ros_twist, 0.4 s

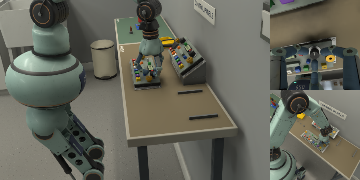R 362 -173 33, 0 0 -100, -67 -75 0, 32, tips 0 -25 132, 20 12 131, -20 11 132. Base. Camera 231 -1361 542, 4 90 -43, 99 -8 -7

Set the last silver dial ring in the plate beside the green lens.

twist: {linear: {x: 0.014, y: 0.134, z: 0.055}, angular: {x: 0.00, y: 0.02, z: 0.08}}
gripper: {position: 0.051}
thumb: {thumb_x: 0.000, thumb_y: -0.003, thumb_z: 0.002}
index: {index_x: 0.004, index_y: 0.001, index_z: 0.003}
middle: {middle_x: -0.003, middle_y: 0.002, middle_z: 0.004}
cmd_vel: {linear: {x: 0.000, y: 0.000}, angular: {z: 0.000}}
